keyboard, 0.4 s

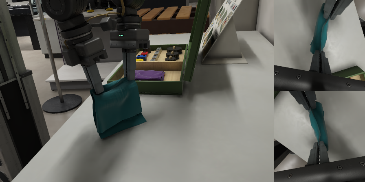R -118 227 540, 17 99 1, 67 -11 -73, 4. L -40 228 609, -7 98 -20, -67 11 74, 3. Base. Camera 356, -4 41 91, 100 9 0

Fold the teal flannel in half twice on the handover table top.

R> d7 r50 s8 q1 j1 x4 L> d6 r50 s7 i1 q1 x1
